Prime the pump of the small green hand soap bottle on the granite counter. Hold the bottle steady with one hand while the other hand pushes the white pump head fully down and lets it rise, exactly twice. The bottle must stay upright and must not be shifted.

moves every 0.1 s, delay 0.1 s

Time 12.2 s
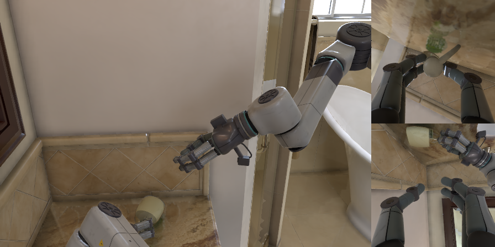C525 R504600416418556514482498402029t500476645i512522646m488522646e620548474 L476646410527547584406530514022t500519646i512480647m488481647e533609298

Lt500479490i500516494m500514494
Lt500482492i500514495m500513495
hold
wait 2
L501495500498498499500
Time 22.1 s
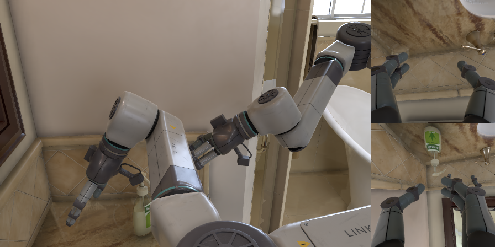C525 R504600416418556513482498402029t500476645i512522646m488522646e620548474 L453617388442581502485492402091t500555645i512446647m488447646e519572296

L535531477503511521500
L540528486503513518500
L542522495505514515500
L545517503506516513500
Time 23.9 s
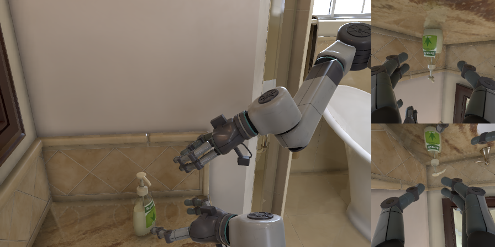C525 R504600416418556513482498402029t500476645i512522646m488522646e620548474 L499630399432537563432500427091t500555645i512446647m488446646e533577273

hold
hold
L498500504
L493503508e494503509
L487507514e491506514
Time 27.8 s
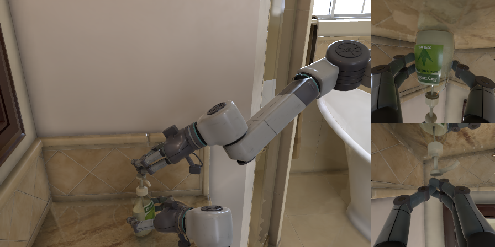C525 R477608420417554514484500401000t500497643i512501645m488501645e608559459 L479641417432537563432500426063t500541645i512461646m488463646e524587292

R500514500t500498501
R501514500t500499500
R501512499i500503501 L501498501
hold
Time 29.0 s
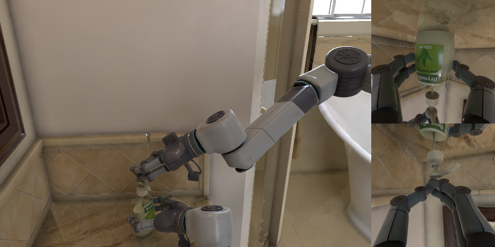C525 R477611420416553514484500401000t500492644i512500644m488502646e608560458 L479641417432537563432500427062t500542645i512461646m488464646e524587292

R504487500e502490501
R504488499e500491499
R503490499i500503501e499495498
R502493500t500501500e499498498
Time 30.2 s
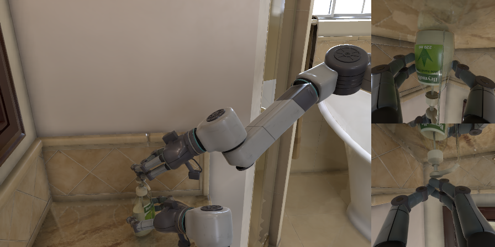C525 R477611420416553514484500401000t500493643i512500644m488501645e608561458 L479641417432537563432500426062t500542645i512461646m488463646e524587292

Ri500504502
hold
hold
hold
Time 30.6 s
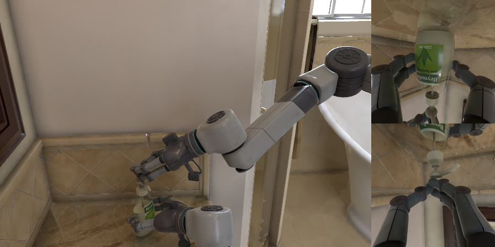C525 R477611420416553514484500401000t500492643i512500643m488502646e608561458 L479641417432537563432500426062t500542645i512461646m488463646e524587292

Rt500499500i500505503
R502510500m500499500
R502505500
R503499500
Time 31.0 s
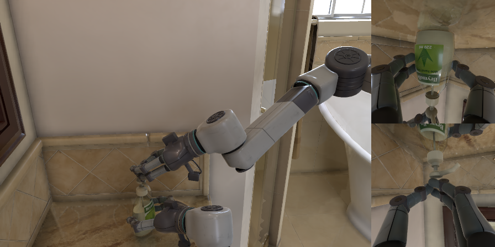C525 R477611420416553514484500401000t500492643i512500643m488502646e608561458 L479641417432537563432500426062t500542645i512461646m488463646e524587292

R503492500
R504487500e502490501
R504485500e501489500
R503484499e501490499
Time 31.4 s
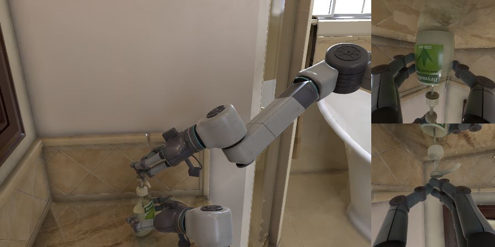C525 R477607420417554514484500401000t500492643i512502645m488501646e609557459 L479641417432537563432500427062t500542645i512461646m488463646e524587292

R502489500t500504499i500498499m500497499
R502494500t500514493i500488494m500489494
Rt500519489i500484491m500485491
Rt500511494i500491496m500491495
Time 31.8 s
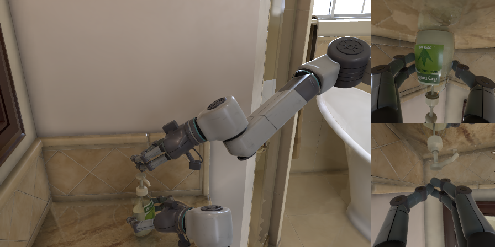C525 R478604420417554514484500401000t500495642i512501645m488500645e609555459 L479641417432537563432500427062t500542645i512461646m488463646e524587292

Rt500506497i500495498m500495497 Lt500492500i500506500m500506500
R504496500t500498499i500503500m500502499 Lt500497500i500502500m500502500
R507493500t500484502i500517502m500517502 Lt500501500i500499500m500499500
R511491499t500473503i500523502m500523502 Lt500501500i500499500
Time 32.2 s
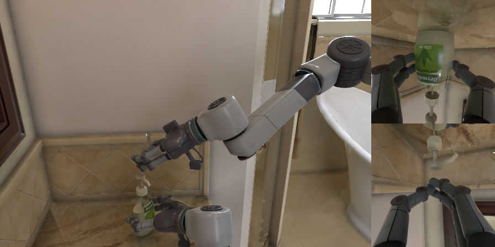C525 R478603420417554514484500401000t500494641i512502645m488501645e609554460 L479641417432537563432500427064t500542645i512460647m488463647e524587292

R515490498t500475503i500526502m500525502 Lt500502500i500498500m500498500
R520488497t500486502i500517501m500517501 Lt500502500i500498500m500498500
R523489496i500508500m500509500 L502498500t500505500i500495500m500494500
R524491497t500499500 L506496496t500509500i500490500m500488500
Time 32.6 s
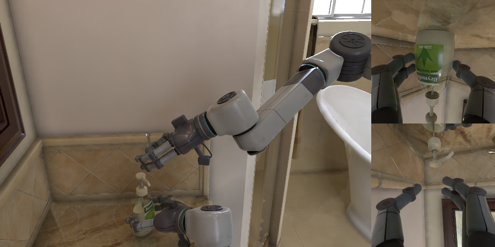C525 R485599418417554514484500401043t500468645i512529647m488527647e613551465 L479641417432537563432500427068t500545645i512458646m488461647e524587292

R524492497t500501500 L511493491i500491500m500488500
R524492496 L517490485m500492500
R525493496t500501500e508491509 L523486479
R525494496t500501500 L529484475
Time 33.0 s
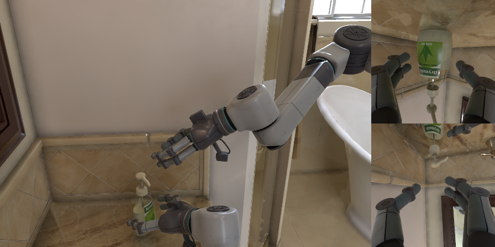C525 R495596417417554514484500401044t500468645i512529647m488529647e617548471 L484638412432537563432500427087t500553645i512449647m488449647e527584285

R524494496 L532483473
R523495497t500501500 L531483474
R520496498 L526484477
R516497498 L521488482
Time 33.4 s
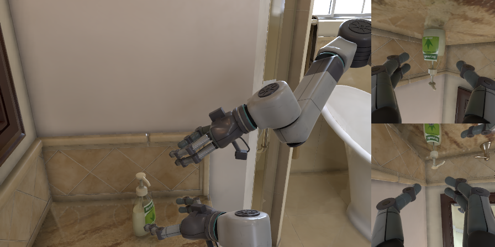C525 R505594415417554514484500401043t500469645i512529647m488529647e621546475 L497631401432537563432500427088t500553645i512449647m488448647e532577274

R511498499 L514492488
R506499500 L507496494
hold
L502498500
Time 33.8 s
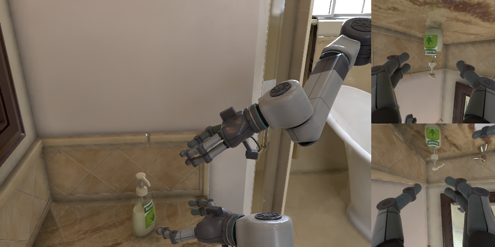C525 R509594415417554514484500401043t500469645i512529647m488529647e622545476 L502628396432537563432500427088t500553645i512449647m488448647e534575271

hold
hold
hold
hold
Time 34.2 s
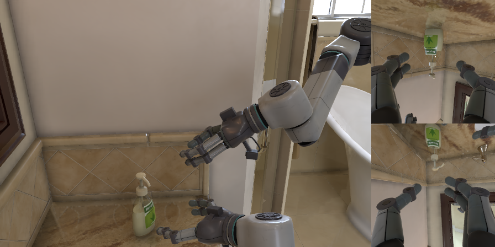C525 R508594415417554514484500401043t500469645i512529647m488529647e622545476 L502628396432537563432500426088t500553645i512449647m488448647e534575271

hold
hold
hold
hold
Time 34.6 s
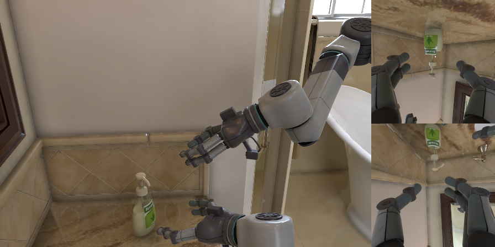C525 R508594415417554514484500401043t500469645i512529647m488529647e622545476 L502628396432537563432500426088t500553645i512449647m488448647e534575271

R502498500
hold
hold
hold
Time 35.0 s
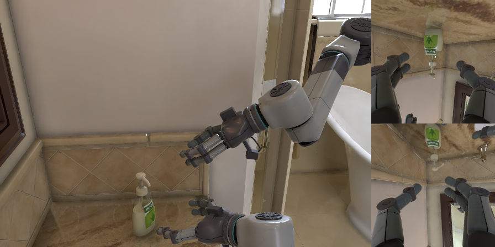C525 R509594414417554514484500401043t500469645i512529647m488529647e622545476 L502628396432537563432500427088t500553645i512449647m488448647e534575271

hold
hold
hold
hold
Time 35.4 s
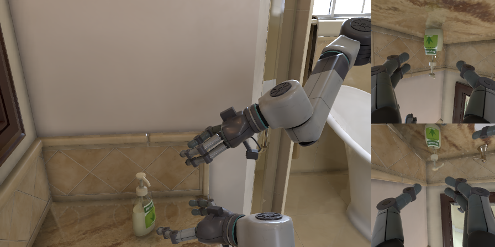C525 R509594414417554514484500401043t500469645i512529647m488529647e622545476 L502628396432537563432500427088t500553645i512449647m488448647e534575271

done
